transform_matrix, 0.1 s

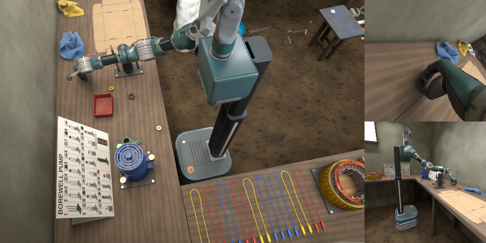R 675 -413 822, -1 0 -100, 55 -83 -1, 17, tips 15 29 124, 24 62 125, 6 60 125, -10 40 57, -21 40 52. Base. Camera 338 542 2036, -12 -42 -90, -97 22 3
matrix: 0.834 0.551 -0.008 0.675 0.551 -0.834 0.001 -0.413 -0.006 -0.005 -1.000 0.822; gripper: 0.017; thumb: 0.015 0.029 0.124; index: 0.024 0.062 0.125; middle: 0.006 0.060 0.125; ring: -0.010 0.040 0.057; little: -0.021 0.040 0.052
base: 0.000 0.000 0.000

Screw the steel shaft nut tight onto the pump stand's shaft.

matrix: 0.824 0.566 -0.008 0.672 0.566 -0.824 0.002 -0.414 -0.006 -0.006 -1.000 0.844; gripper: 0.002; thumb: 0.016 0.043 0.120; index: 0.022 0.053 0.122; middle: 0.006 0.054 0.122; ring: -0.010 0.041 0.056; little: -0.021 0.041 0.051
